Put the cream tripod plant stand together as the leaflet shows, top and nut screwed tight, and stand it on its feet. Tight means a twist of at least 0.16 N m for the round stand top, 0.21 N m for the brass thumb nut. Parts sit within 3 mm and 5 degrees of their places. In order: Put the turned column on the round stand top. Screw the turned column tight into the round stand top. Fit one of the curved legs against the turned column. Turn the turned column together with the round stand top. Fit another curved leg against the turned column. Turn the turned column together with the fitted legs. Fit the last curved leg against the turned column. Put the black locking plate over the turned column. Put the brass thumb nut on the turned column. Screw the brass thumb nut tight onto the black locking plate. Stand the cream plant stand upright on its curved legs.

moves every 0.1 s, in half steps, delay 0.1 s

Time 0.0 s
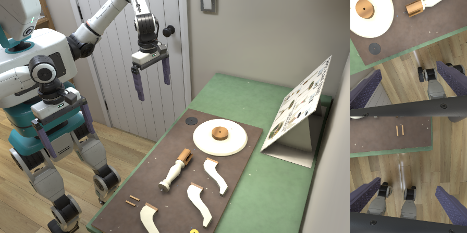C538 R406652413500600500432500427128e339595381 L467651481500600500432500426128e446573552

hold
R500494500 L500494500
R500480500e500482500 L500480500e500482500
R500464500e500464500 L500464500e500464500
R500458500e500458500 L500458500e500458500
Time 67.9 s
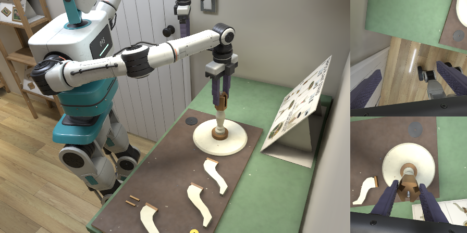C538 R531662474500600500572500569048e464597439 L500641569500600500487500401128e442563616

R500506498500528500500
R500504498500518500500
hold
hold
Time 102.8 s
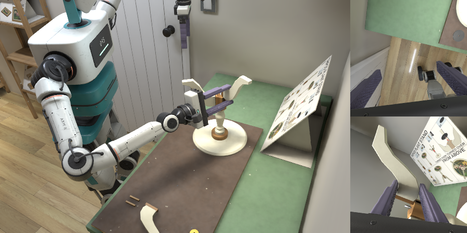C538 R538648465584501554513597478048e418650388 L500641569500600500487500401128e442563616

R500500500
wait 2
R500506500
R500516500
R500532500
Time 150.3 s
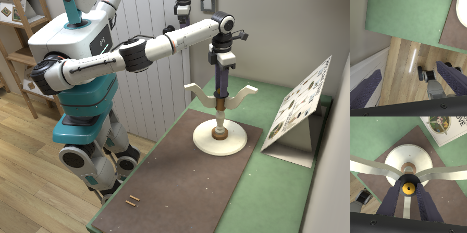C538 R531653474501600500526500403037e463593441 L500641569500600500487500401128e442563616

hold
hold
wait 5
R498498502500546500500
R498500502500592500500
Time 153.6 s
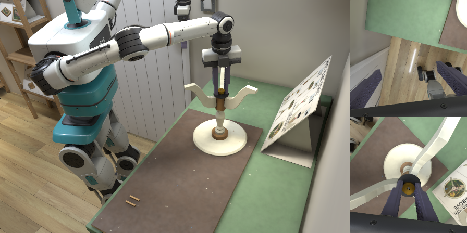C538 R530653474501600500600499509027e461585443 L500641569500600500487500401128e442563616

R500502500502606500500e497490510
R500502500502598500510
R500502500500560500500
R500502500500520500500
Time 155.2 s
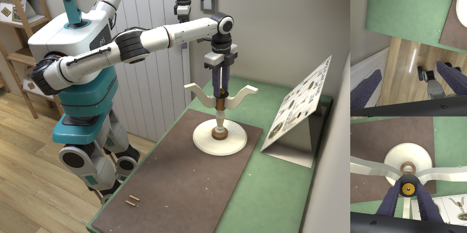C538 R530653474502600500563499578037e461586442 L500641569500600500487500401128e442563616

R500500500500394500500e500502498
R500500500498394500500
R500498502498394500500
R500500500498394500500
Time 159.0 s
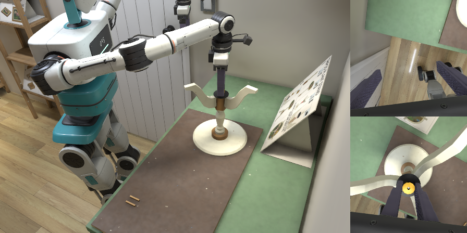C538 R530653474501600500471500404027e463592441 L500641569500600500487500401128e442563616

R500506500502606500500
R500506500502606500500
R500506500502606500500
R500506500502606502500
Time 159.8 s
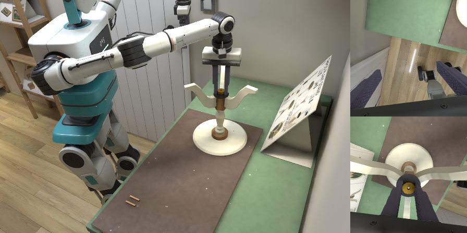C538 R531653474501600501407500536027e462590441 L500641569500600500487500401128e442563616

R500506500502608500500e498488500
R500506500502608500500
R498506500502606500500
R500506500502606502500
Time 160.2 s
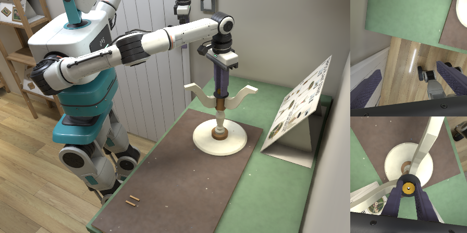C538 R531653474502600501464500593027e462588441 L500641569500600500487500401128e442563616

R500506500502606502500
R500506500500606500500
R500506500500606500500
R500506500502606500500
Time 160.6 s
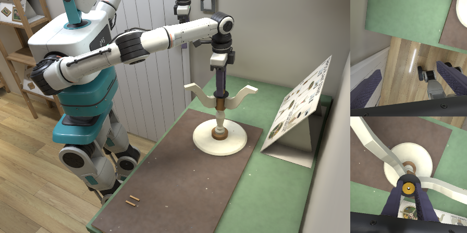C538 R531653474502600500543499590027e461586442 L500641569500600500487500401128e442563616

R500506500502606500500
R500506500502606500500
R500504500502606500500
R500504500502606500500e497490510
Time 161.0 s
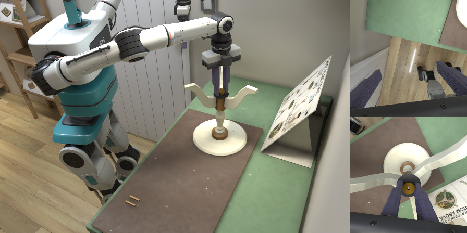C538 R531653474502600500595498530027e461585443 L500641569500600500487500401128e442563616

R500504500502606500500
R500504500502606500500
R500504500502600500510
R500504500500562502500
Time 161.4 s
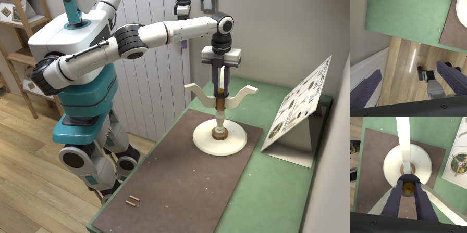C538 R530653474502600500587498450027e460583445 L500641569500600500487500401128e442563616

R500504500500520502500
hold
R500504500
hold
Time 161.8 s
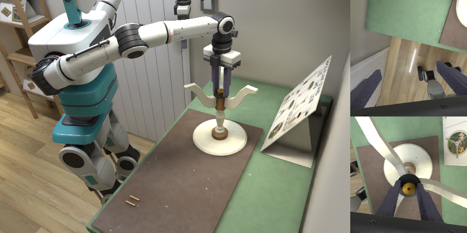C538 R530653474501600500570499428037e460583446 L500641569500600500487500401128e442563616

R500500500500492500500
R500500500500454500500
R500500500500414500500
R500500500500396500500
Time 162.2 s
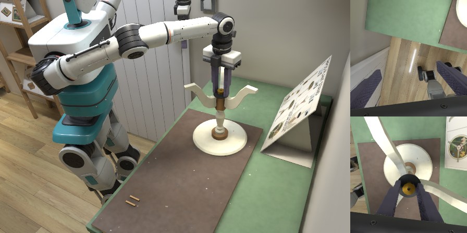C538 R530654474501600500580499440037e460584445 L500641569500600500487500401128e442563616

R500500500498394498500
R500500500498394498500
R500500500498394500500
R500500500498394500500
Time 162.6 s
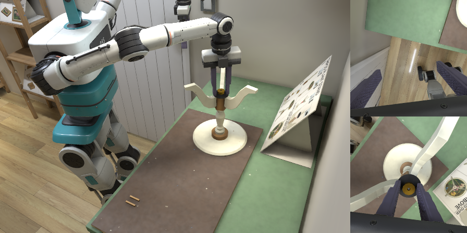C538 R530654474502600500599498517037e461585443 L500641569500600500487500401128e442563616

R500500500500394500500e502502496
R500500500500394500500
R502500500498394500500
R500500500498394500500
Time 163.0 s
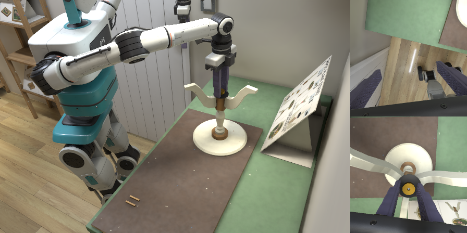C538 R530654474501600501555499584037e461586442 L500641569500600500487500401128e442563616

R500500500500394500500
R500500500500394500500
R500500500498394500500
R500500502498394500500
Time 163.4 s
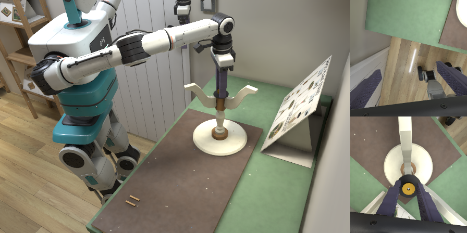C538 R530653474501600501476499597037e462588441 L500641569500600500487500401128e442563616

R500500500500394500500
R500500500500394500500
R500498500500394500500
R500500500498394500500
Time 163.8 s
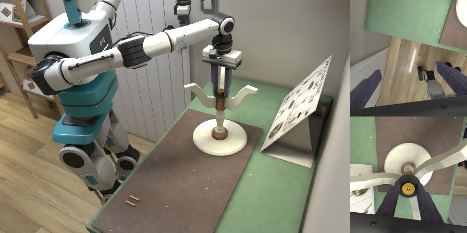C538 R530653474501600501418500557037e462590441 L500641569500600500487500401128e442563616

R500500500498394500500
R500500500498394500500e498498502
R500500500500394500500
R500498500500394500500
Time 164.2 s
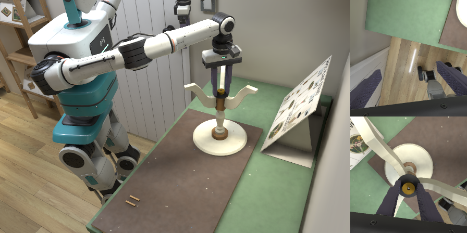C538 R530653474500600500405500469037e463591441 L500641569500600500487500401128e442563616

R500500500498394500500
R500500500498392500500
R498500500498392500500
R500500500500394500500
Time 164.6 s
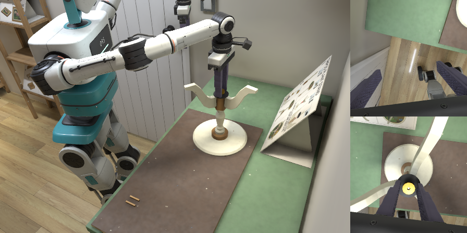C538 R530653474500600500459500409037e463592441 L500641569500600500487500401128e442563616

R500500500500402500500
R500500500498440500500
R500500498498480500500
R500500500
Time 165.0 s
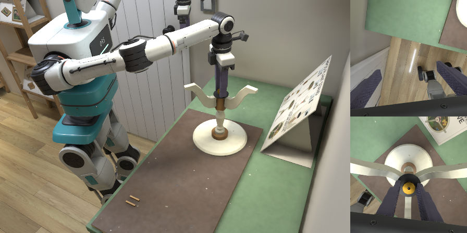C538 R530653474501600500524500403037e463593440 L500641569500600500487500401128e442563616

R500500500500502500463
hold
hold
hold
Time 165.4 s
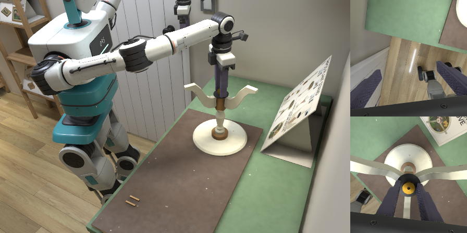C538 R530653474501600500525499403037e463593441 L500641569500600500487500401128e442563616

hold
hold
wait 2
R500500500500546500500
R500502500502590500500
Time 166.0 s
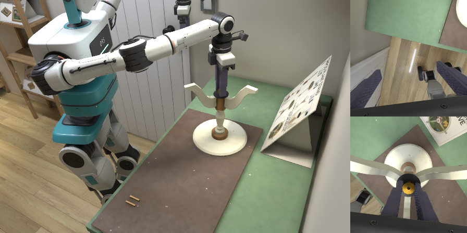C538 R530653474501600499520499402027e463593441 L500641569500600500487500401128e442563616

R500504500502604500500
R500504500502606500500
R500504500502606500500e498492500
R500504500502606500500
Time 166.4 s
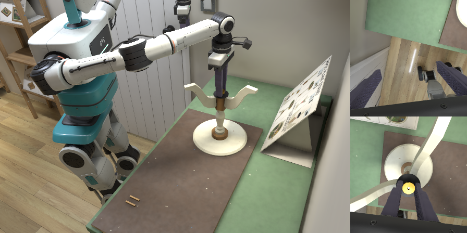C538 R530653474500600500443500418027e463592441 L500641569500600500487500401128e442563616

R500504500502606500500
R500504500502606500500
R500504500502608500500
R500504500502608500500
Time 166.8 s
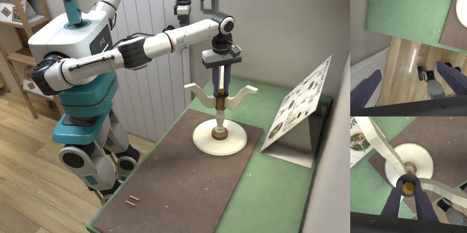C538 R530653474501600501401501486027e462591441 L500641569500600500487500401128e442563616

R500504500502606500500
R500504500502606500500
R498504500502606502500
R498504500502606502500e498488504
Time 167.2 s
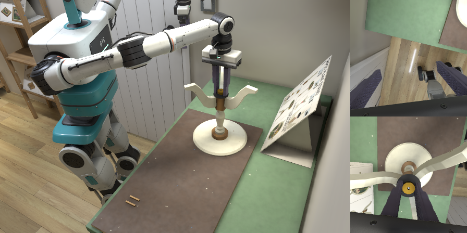C538 R531653474501600501422500563027e462590440 L500641569500600500487500401128e442563616

R498504500500606502500
R498504500500606500500
R498504500502606500500
R498504500502606502500
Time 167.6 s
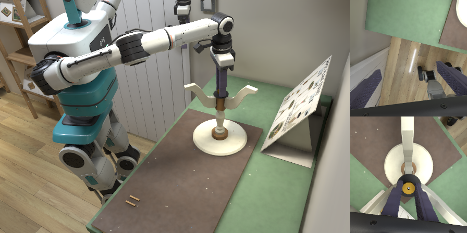C538 R531653474502600501483500599027e462587441 L500641569500600500487500401128e442563616

R498504500502606502500
R498504500502606500500
R498504500502606500500
R498504502502606502500
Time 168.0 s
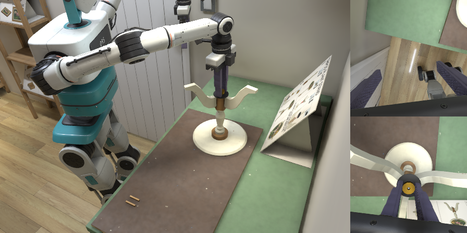C538 R531653473502600501569498573027e461586441 L500641569500600500487500401128e442563616

R500504502502606502500
R500504500502606500500
R500504500500606500500
R500504500500606502500e495492514
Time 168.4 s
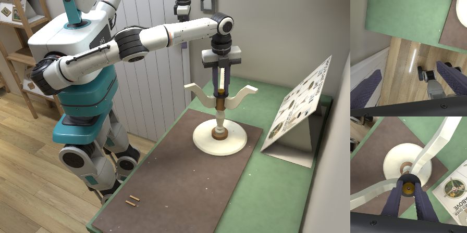C538 R530653473502600500600498499027e461585443 L500641569500600500487500401128e442563616

R500504502502606500500
R500502502502600500510
R500502500500562500500
R500502500500520500500
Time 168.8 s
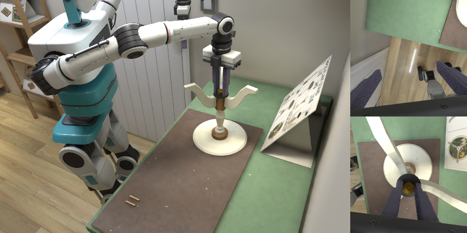C538 R530654474501600500572499431028e460583445 L500641569500600500487500401128e442563616

hold
R500502500500492500500
R500502500500454500500
R500502500500414500500
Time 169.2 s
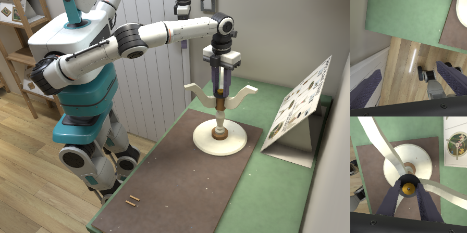C538 R530654474501600500575499434037e460583445 L500641569500600500487500401128e442563616

R500502500498396500500
R500502498498394500500
R502502498498394500500
R502502500498394500500
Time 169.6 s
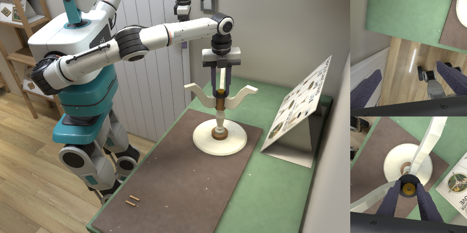C538 R530654474501600500600499496037e461585443 L500641569500600500487500401128e442563616

R500502500498394500500
R500500500500392500500
R502500500500392500500
R502500498500394498500
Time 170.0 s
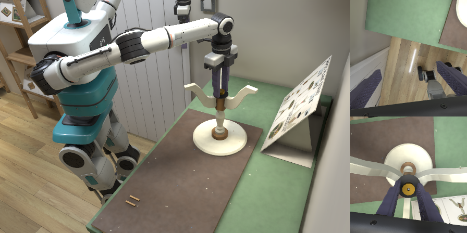C538 R530654474501600500563499578037e461587442 L500641569500600500487500401128e442563616

R500500500498394498500e498498494
R500500500498394498500
R500500502500394500500
R500500500500394500500
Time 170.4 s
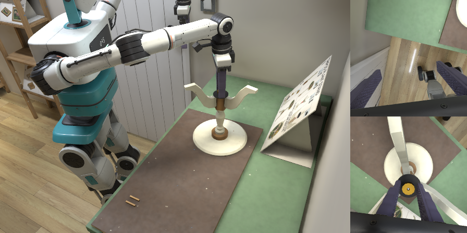C538 R530654474502600501486500599037e462587441 L500641569500600500487500401128e442563616

R502500500498394500500
R500500500498394500500
R500500500500394500500
R500500500500394500500
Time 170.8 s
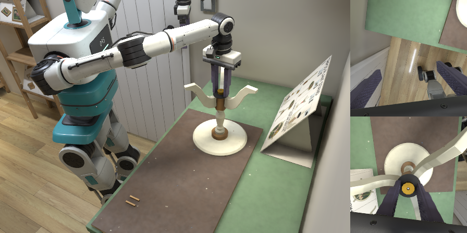C538 R530654474501600501418500557037e462589441 L500641569500600500487500401128e442563616

R500500500498394500500
R500500500498394500500
R500500500498394500500
R500500500500394500500
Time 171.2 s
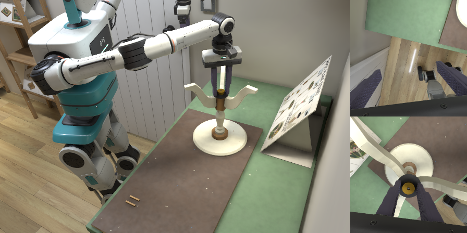C538 R530654474500600501402500478037e463591441 L500641569500600500487500401128e442563616

R500500500498394500500e500498504
R500498500498394500500
R500498500498394500500
R500500498500394500500
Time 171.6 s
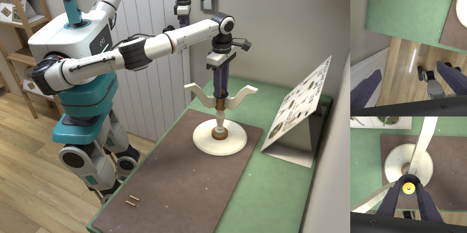C538 R530653474501600500449500414037e463591441 L500641569500600500487500401128e442563616

R500500500500394500500
R500500500498402500500
R498500500498440500500
R500500500500480500500
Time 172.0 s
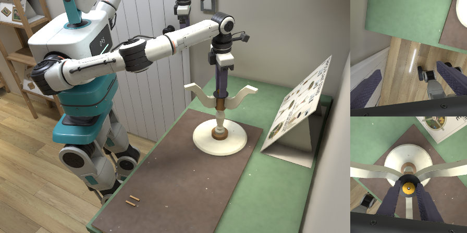C538 R530653474501600500521500402037e463593440 L500641569500600500487500401128e442563616

R500500500500496500500
R500500500500500500463
hold
hold
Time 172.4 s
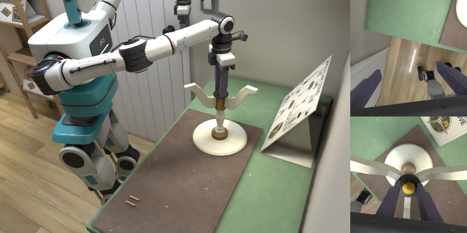C538 R530653474501600500526500403037e463593440 L500641569500600500487500401128e442563616

hold
hold
hold
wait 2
R500502500500544500500
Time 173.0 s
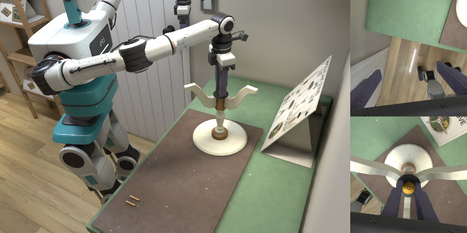C538 R530653474501600500525500403027e463593440 L500641569500600500487500401128e442563616

R500502500500588500500
R500504500500600500500
R500504500502602500500
R500506500502602500500
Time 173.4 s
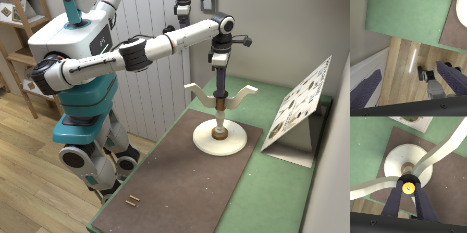C538 R530653474501600500464500407027e463592441 L500641569500600500487500401128e442563616

R500506500502602500500e498492500
R500506500502602500500
R500506500502602500500
R500504500502602500500
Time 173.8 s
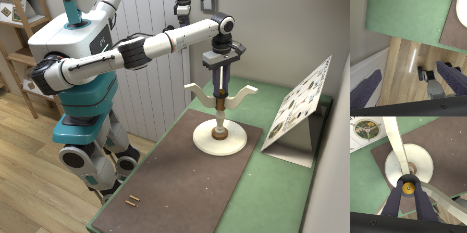C538 R530653474501600500408501460027e463591441 L500641569500600500487500401128e442563616

R500504500502602500500
R500504500502602502500
R500504500502602502500
R498504500500602500500
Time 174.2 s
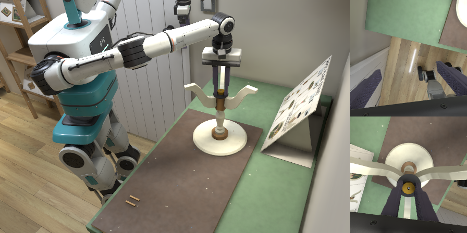C538 R531653474501600501407500537027e462590441 L500641569500600500487500401128e442563616

R498504500500602500500
R500504500502602500500
R500502502502602500500e498488502
R500502500502604500500
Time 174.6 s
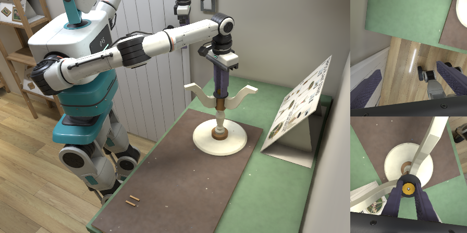C538 R530654474501600501460500592026e462589441 L500641569500600500487500401128e442563616

R500502500502604500500
R500502500502604500500
R500502500500602500500
R500502500502602500500
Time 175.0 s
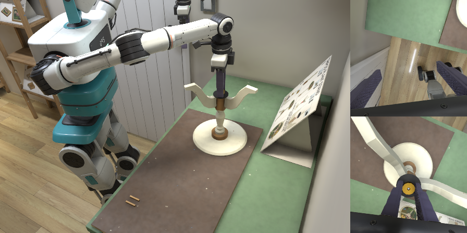C538 R530654474502600500538499593027e461587441 L500641569500600500487500401128e442563616

R500502500502604500500
R500502500502604500500
R500502500502596500500
R500502500500560500500
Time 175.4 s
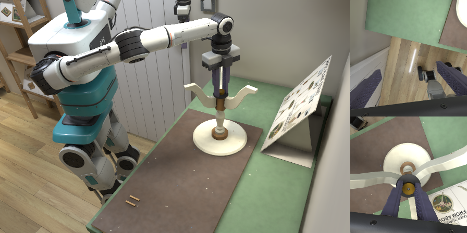C538 R530654474502600500592498540027e461586442 L500641569500600500487500401128e442563616

R500502498500522500500
hold
hold
R500502498500512500500
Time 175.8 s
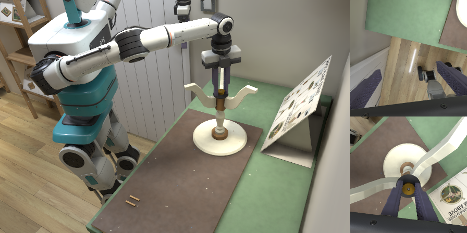C538 R530654474502600500597498523027e461585442 L500641569500600500487500401128e442563616

R500502498500526500500
R500502500500532500500
R500502500500530500500e498494508
R500502500500518500500
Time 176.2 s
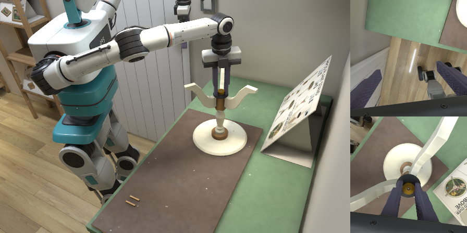C538 R530654474502600500600498504027e461585443 L500641569500600500487500401128e442563616

hold
hold
hold
R500502500500510500500
R500502500500520500500
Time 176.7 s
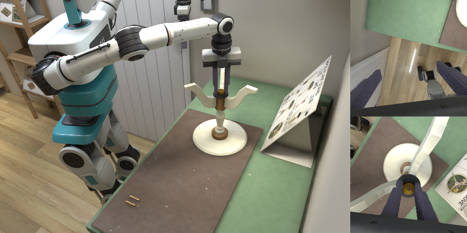C538 R530654474501600500600499498026e461584444 L500641569500600500487500401128e442563616

R500502500500522500500
R500502500500522500500
R500502500500514500500
hold
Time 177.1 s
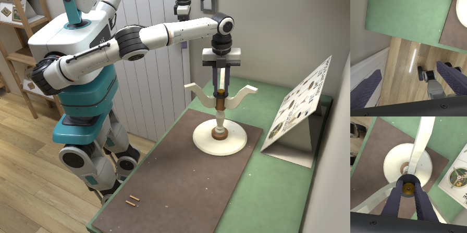C538 R530654474501600500599499483027e461584444 L500641569500600500487500401128e442563616

hold
R500502500500538500500
R500502500502574500500
R500502500502586500500
